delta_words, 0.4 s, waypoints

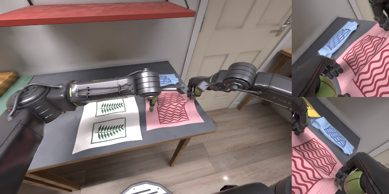R 210 380 380, -3 100 7, -34 -7 94, 0, tips 15 42 123, 18 57 126, 5 54 126, -13 48 122, -28 50 109. L 25 391 346, 0 100 1, -5 1 -100, 50, tips 15 -15 124, 22 -80 125, 4 -79 125, -13 -80 122, -28 -82 109. Base. Head -12 45. Camera 426, 0 71 71, 100 0 0

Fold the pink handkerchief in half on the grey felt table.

Rt504527487i502481492m500492496r500501500l500501500 L right 1 down 6 open 4t500502500i500499500m501498500r500498500l500497500 B500500500 E501500
